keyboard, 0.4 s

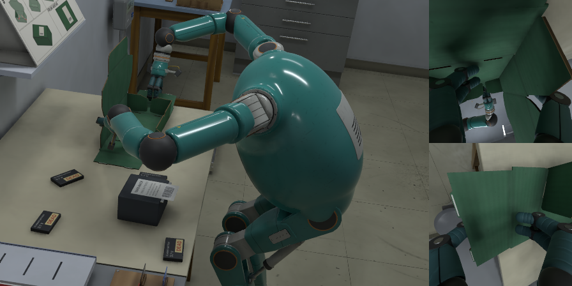R -116 959 2112, -7 93 -35, -14 -36 -92, 46, tips 0 -32 130, 12 31 131, -12 31 131. L -212 935 1806, -12 60 79, -96 -27 6, 72, tips 0 45 145, 12 -44 146, -12 -44 147. Base. Camera 972, 5 46 88, 99 -11 0

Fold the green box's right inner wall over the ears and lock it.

R> a5 r36 s37 k7 j1 z5 thumb 0 -3 1 index 0 4 3 middle 0 4 3 L> z5
